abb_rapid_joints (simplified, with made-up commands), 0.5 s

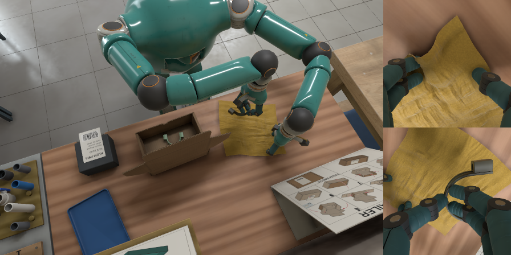R joints 141 23 -76 83 -80 93 70, 454 133 904, 13 -1 -99, -93 -35 -12, 0, tips 0 -8 145, 12 10 146, -12 8 146. L joints 102 63 -55 91 -94 100 0, 575 214 797, -1 1 -100, 64 -77 -1, 60, tips 0 39 146, 12 -38 147, -12 -38 146. Torso joints 304. Base. Camera 715 -179 1646, -33 13 -93, 33 94 1
T_ROB_R: MoveAbsJ [140.6,23.2,-76.0,82.6,-79.9,93.4,70.1], v10, fine, tool0;
T_ROB_R: g_MoveTo 0.0;
T_ROB_R: Set_thumb [0.0,-7.7,144.5];
T_ROB_R: Set_index [11.5,9.8,146.3];
T_ROB_R: Set_middle [-11.5,7.7,146.3];
T_ROB_L: MoveAbsJ [102.5,63.0,-55.2,90.8,-93.6,100.1,-0.2], v10, fine, tool0;
T_ROB_L: g_MoveTo 60.2;
T_ROB_L: Set_thumb [0.0,39.2,145.6];
T_ROB_L: Set_index [11.5,-38.1,146.7];
T_ROB_L: Set_middle [-11.5,-38.2,146.5];
Set_torso [304.0];
Set_base [0.0,0.0,0.0];

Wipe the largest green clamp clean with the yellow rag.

T_ROB_R: MoveAbsJ [134.9,19.1,-80.2,80.1,-85.6,87.5,69.6], v150, fine, tool0;
T_ROB_R: g_MoveTo 0.1;
T_ROB_R: Set_thumb [0.0,13.2,132.8];
T_ROB_R: Set_index [11.5,-8.1,137.4];
T_ROB_R: Set_middle [-11.5,-9.4,137.9];
T_ROB_L: MoveAbsJ [101.0,63.4,-55.2,91.0,-93.9,98.3,-0.9], v20, fine, tool0;
T_ROB_L: g_MoveTo 61.2;
T_ROB_L: Set_thumb [0.0,38.4,145.6];
T_ROB_L: Set_index [11.5,-38.4,148.3];
T_ROB_L: Set_middle [-11.5,-40.8,147.5];
Set_base [0.1,0.1,0.0];
